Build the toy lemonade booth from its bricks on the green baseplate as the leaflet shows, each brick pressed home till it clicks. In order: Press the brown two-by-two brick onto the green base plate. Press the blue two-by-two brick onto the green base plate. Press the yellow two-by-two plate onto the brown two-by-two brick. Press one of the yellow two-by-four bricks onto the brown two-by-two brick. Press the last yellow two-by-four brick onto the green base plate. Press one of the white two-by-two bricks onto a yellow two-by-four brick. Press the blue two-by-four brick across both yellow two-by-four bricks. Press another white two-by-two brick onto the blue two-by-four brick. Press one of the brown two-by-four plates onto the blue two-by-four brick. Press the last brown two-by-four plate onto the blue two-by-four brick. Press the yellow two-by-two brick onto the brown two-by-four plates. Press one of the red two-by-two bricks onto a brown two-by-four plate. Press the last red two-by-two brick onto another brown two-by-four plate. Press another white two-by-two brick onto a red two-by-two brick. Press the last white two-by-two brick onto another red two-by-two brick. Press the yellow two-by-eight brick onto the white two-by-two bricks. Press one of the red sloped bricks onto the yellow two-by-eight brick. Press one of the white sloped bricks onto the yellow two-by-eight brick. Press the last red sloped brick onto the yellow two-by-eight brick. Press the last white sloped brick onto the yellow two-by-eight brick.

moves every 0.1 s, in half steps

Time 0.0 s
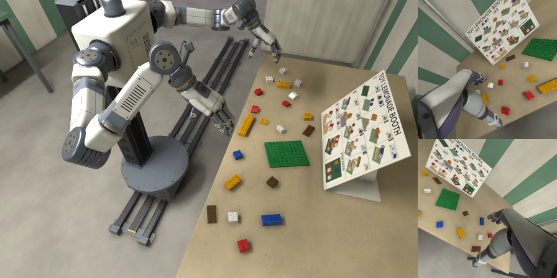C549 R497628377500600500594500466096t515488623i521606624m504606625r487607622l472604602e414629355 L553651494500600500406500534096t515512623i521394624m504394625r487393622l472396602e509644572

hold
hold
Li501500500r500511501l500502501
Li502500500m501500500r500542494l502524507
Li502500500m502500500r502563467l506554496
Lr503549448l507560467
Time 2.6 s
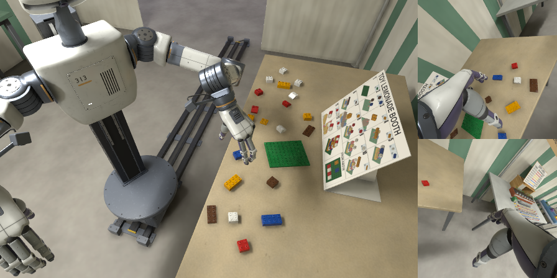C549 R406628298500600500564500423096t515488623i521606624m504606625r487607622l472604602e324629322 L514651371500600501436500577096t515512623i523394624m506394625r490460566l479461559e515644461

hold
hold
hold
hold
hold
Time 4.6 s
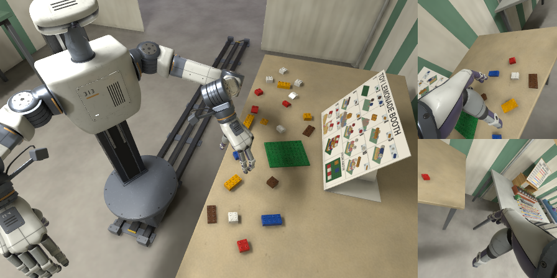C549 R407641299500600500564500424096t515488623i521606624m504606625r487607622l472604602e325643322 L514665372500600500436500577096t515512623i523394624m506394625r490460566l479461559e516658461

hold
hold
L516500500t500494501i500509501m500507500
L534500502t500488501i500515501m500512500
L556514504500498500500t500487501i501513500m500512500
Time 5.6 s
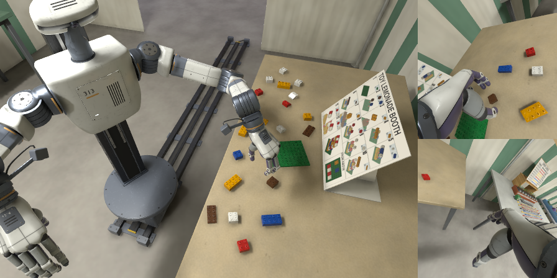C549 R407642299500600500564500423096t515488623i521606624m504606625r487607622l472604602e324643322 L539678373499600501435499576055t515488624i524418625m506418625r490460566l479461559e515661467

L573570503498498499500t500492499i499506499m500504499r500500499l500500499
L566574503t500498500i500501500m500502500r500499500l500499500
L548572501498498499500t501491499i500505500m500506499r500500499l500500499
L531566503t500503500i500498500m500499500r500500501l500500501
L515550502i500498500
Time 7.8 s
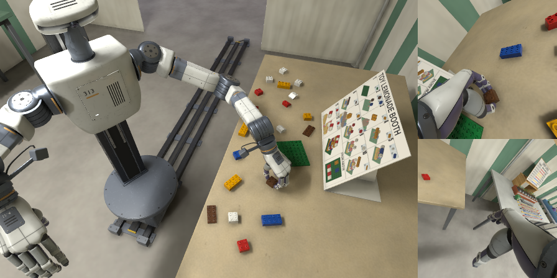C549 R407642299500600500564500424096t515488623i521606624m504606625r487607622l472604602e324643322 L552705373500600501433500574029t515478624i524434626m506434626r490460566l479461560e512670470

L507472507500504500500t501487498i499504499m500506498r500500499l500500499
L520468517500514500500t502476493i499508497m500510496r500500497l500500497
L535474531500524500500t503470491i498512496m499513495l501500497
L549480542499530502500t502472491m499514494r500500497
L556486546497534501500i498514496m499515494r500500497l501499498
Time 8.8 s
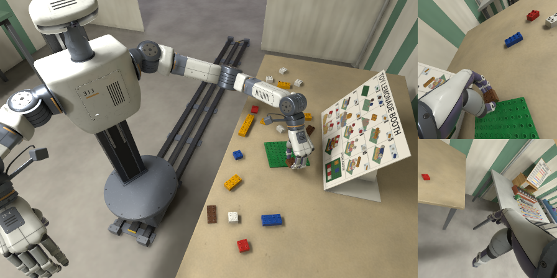C549 R407642299500600500564500423096t515488623i521606624m504606625r487607622l472604602e324642322 L573697391499600500471500596026t515476624i523434625m506435625r491460559l479460553e516661475

L558500547500534500500l500499498
L549506542500530500500r499499499
L538510533500524500500
L521516520500516500500
L509518508t501472491r500499499l500499499
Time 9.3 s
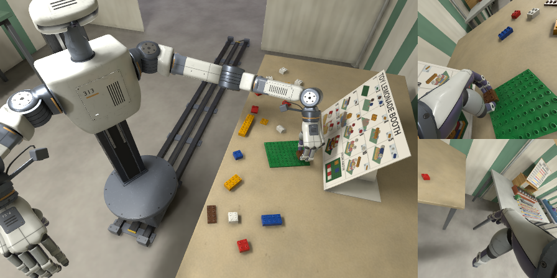C549 R407642299500600500564500423096t515488623i521606624m504606625r487607622l472604602e324642322 L584699400499600499494501600026t515476624i523434625m506435625r490459557l478459551e517655465

hold
hold
hold
L500504500502504501500
L500508500503506502500
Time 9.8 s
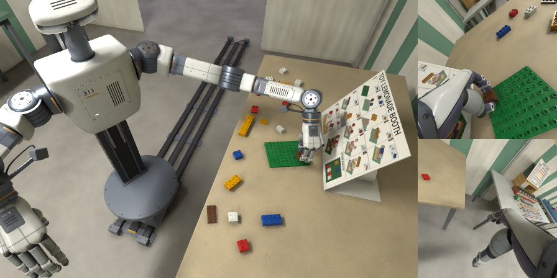C549 R407642299500600500564500424096t515488623i521606624m504606625r487607622l472604602e324642322 L584701401498600500497500600026t515476624i523434625m506435625r490458556l478458551e517655464

L499508497503506502500
L500508500
L500506500
L499508502
L500512500
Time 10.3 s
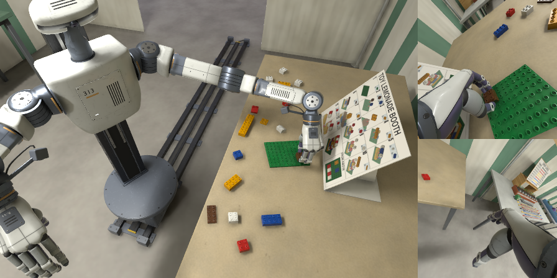C549 R407642299500600500564500424096t515488623i521606624m504606625r487607622l472604602e324642322 L584702400498600501499499600026t515475624i523434625m506435625r490458556l478458551e516654461

L500516500
L500522500
L500528500
L502526501
Li499513496m500513495r500499500
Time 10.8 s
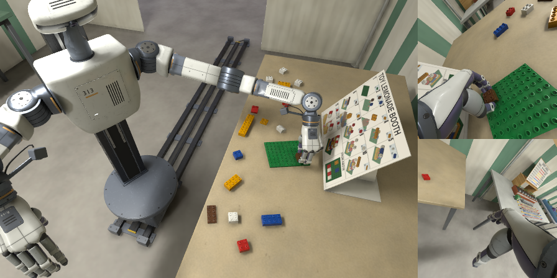C549 R406641299500600500564500424096t515488623i521606624m504606625r487607622l472604602e324642322 L584703400498600501498499600026t515476624i523435625m506435625r490458556l478458551e516654460

hold
hold
L500512500t501478494i499510497m500510497
L500504500500500500500t500492498i500503499m500504499
L500500500t500501500i500499500m500499500
L500496500t500503500i500497500m500497500
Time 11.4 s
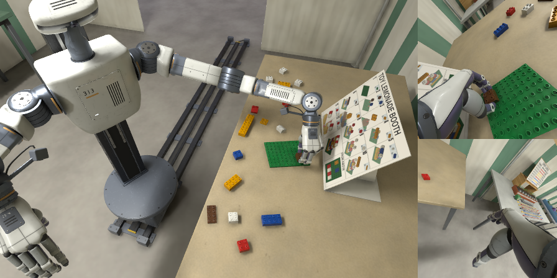C549 R407642299500600500564500423096t515488623i521606624m504606625r487607622l472604602e324642322 L584703400498600501498499600028t515477624i523434625m506434625r490457556l478458551e516655461

L498484499t500504500i500495500m500495500
R500500500 L496472500t500512500i500486500m500485500r500502503l500502504
L480464502501496498500t500509500i500488500m500487500r500503504l500501503
L457464504500492500500t500505500i500493500m500492500r500502506l501502506
L431472509500488500500t500499500l501500503e496532606
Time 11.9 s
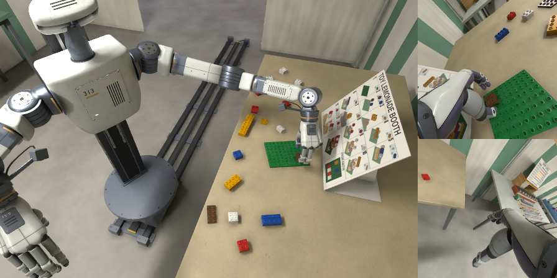C549 R407642298500600500564500424096t515488623i521606624m504606625r487607622l472604602e324642322 L580697400499600501496499600053t515488624i523420625m506419625r490460561l478460555e517657470

L412484510498486499500t500499500l500500503e491528611
L399496508500486500500r500500502l500500502e484518610
L390500508499484502500r500500502
L384502509499482502500r500500502l500500501
L383502511497482501500r500500502l500500501
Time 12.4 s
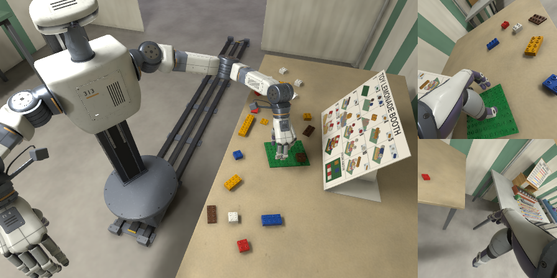C549 R407642299500600500564500424096t515488623i521606624m504606625r487607622l472604602e324643322 L555695403500600501482499598052t515487624i523420625m506419625r490460565l478460558e513661496

L383502511499482502500
L383502511499482502500
L393504510500484500500l501501501
L407508506500486500500
L430510504499488502500
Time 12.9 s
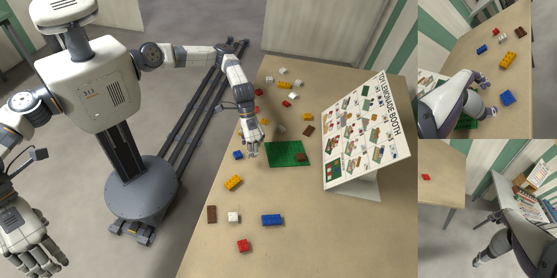C549 R407642299500600500564500424096t515488623i521606624m504606625r487607622l472604602e324642322 L528696406501600500468500595052t515487624i523420625m506419625r490460566l479461560e509657510

L456514503
L477512503500496500500
hold
hold
L500500500
hold
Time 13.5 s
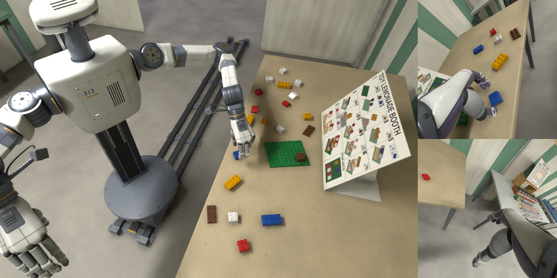C549 R407642299500600500564500423096t515488623i521606624m504606625r487607622l472604602e324642322 L522698406501600500464500593052t515487624i523420625m506419625r490460566l479461560e509657511

L500502500t500495500i500505500m500505500
L500516500
L500532500501500503500t500495500i500505500m500505500
L500536500t500496500i500505500m500505500
L502530501t500496500i500505500m500505500
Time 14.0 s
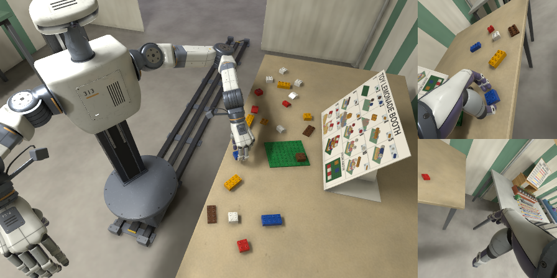C549 R407642299500600500564500424096t515488623i521606624m504606625r487607622l472604602e324642322 L522703406499600500464499593038t515481624i523427625m506427625r490460566l479461560e508658511

Lt500496500i500505500m500505500
L500506500t500496500i500505500m500505500
Lt500496500i500505500m500505500
Lt500495500i500505500m500505500
Lt500499500i500501500m500501500
L502498501t501489498i500505499m500505498r500500499l500500499
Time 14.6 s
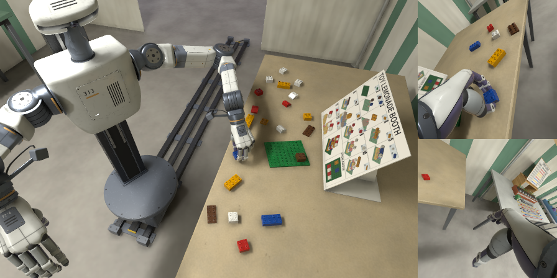C549 R407642299500600500564500424096t515488623i521606624m504606625r487607622l472604602e324642322 L522705406499600500464499593029t515477625i524433626m506433626r490460566l479461560e508659511

L504486500500502500500t502478494i499510497m499510496r500500497l500500497
L513472498t503471490i498514495m499513494l501500497
L535466496500508500500r500500497l501500497
L562470491500512500500t503471490i498515495m500515494r500500497l501500497
L586480489499518502500r500500497
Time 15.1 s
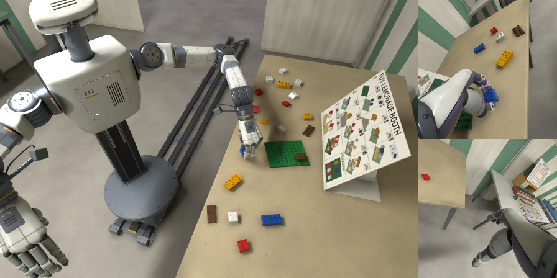C549 R407642299500600500564500423096t515488623i521606624m504606625r487607622l472604602e324642322 L531698405499600500470499595026t515475624i523434625m507434625r491460561l480461555e509658509

L597488487499520502500t502472490r500500497l500500498
L604494486500520500500
L603496485498520499500r500499497l500499498
L604496486498520499500
L602498487500520500500
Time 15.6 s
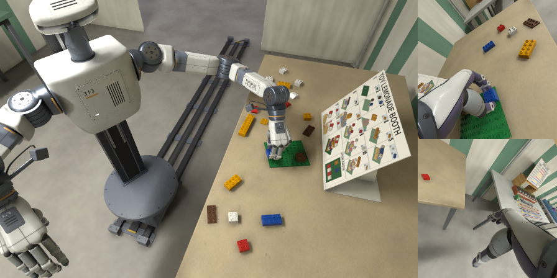C549 R407642299500600500564500423096t515488623i521606624m504606625r487607622l472604602e324642322 L556697401498600500488500599026t515475624i523434625m507434625r491460558l479460552e513662495

L586504489500516500500r499499499l500499499
L566512491500514500500
L540516496
L518518497r500499499l500499499
L504512500
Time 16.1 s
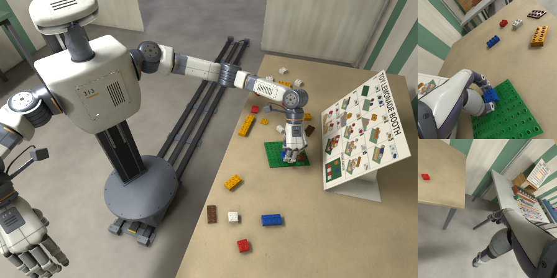C549 R407642299500600500564500424096t515488623i521606624m504606625r487607622l472604602e324642322 L568700400497600500496500600026t515475624i523434625m507434625r490458556l478459551e515662481

hold
hold
L500504500499498497500
L502506501
L502508501501498498500
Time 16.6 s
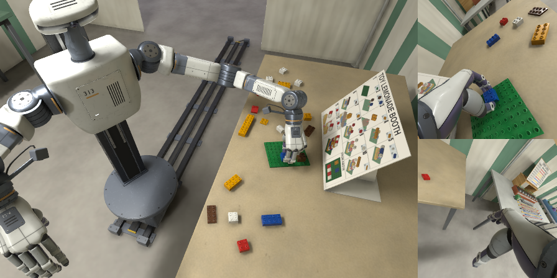C549 R407642299500600500564500424096t515488623i521606624m504606625r487607622l472604602e324642322 L568701400499600500495500600026t515475624i523434625m507434625r490458556l478458551e515663482

L502508501
L498508499
L498508499
L500512500
L500516500
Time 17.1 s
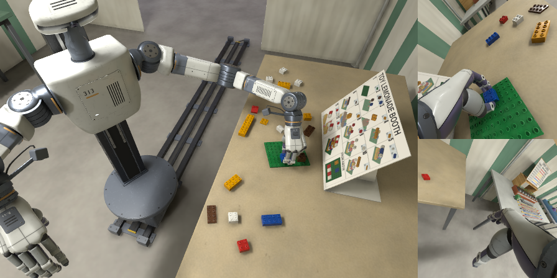C549 R407642299500600500564500423096t515488623i521606624m504606625r487607622l472604602e324642322 L568703400499600500494500600026t515475624i523434625m507434625r490458556l478458551e515664482

L500522500
L500528500
L502526501
hold
hold
hold
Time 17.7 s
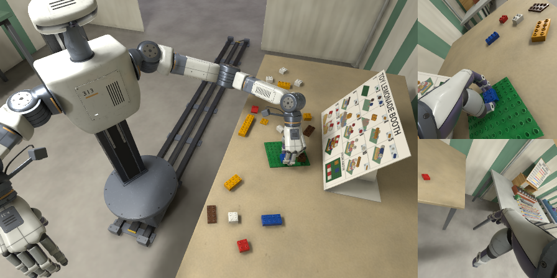C549 R406642299500600500564500424096t515488623i521606624m504606625r487607622l472604602e324642322 L568704400500600499494501600026t515475624i523434625m507434625r490458556l478458551e514664482

L500512500500500500500t501485496i499507498m499507498r500499500
L500502500t500499500i500500501m500501500r500500499
L500500500500500500500t500502500i500498500m500498500r500501500
L500494500t500503500i500496500m500496500r500501500
L500482500t500507500i500491500m500491500r500501502l500501501
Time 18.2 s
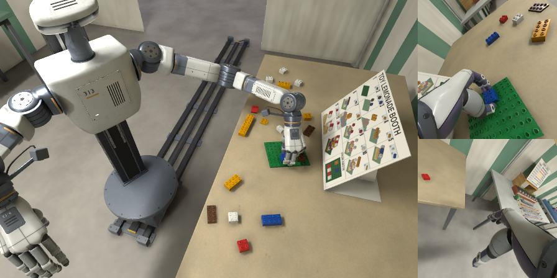C549 R407642299500600500564500423096t515488623i521606624m504606625r487607622l472604602e324643322 L568703400500600499494501600033t515478624i523431625m507431625r490459556l478458551e514664483

L500466500t500507500m500491500r500501503l500502505
L500456500t500504500m500495500r500501507l501502505
L500456500l501502504
L500472500t500499500l500500504e505482503
Lr500500502
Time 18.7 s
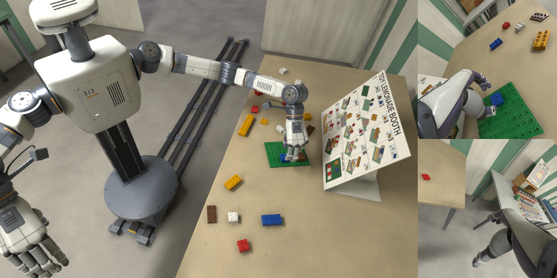C549 R407642299500600500564500424096t515488623i521606624m504606625r487607622l472604602e324642322 L568694400500600499494501600044t515483624i523424626m507424625r490460563l478461558e515661483

Lr500500502l500500502
Lr500500502
hold
Lt500501500i500498500m499501500
Lt500507501i498491501m499509497
Lt500517501i495481501m498525480
Lt500524500i493477499m500530460
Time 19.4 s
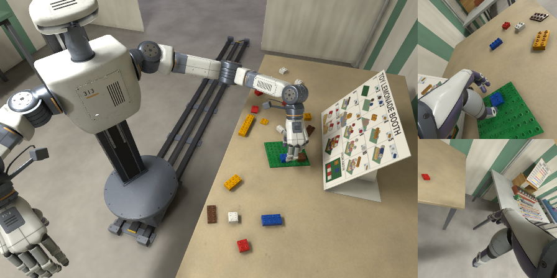C549 R407642299500600500564500423096t515488623i521606624m504606625r487607622l472604602e324642322 L568694400500600499494501600051t515491625i521413627m505437618r490460566l478461559e516660483

Lt501521498i494481497m501520461
Lm501507476
Lm500501489
Lm500500495
Lm500499497
